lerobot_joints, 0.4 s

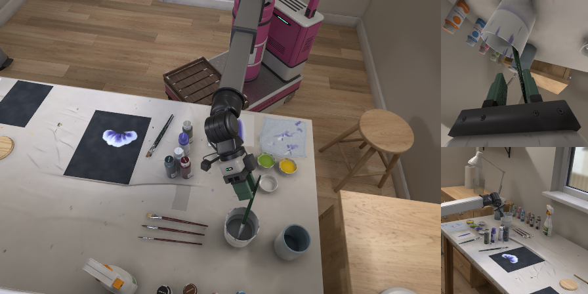R joints -42 96 242 297 38 -59 -95, 755 860 154, 8 78 -62, -76 -35 -54, 32. Camera 1020 1023 819, -37 -40 -84, -79 61 6
{"j1.pos": -41.8, "j2.pos": 95.8, "j3.pos": 241.8, "j4.pos": 297.1, "j5.pos": 37.7, "j6.pos": -58.9, "j7.pos": -94.9, "grip.pos": 34}

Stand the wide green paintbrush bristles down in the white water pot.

{"j1.pos": -40.7, "j2.pos": 97.7, "j3.pos": 233.2, "j4.pos": 287.9, "j5.pos": 38.0, "j6.pos": -61.2, "j7.pos": -94.5, "grip.pos": 64}
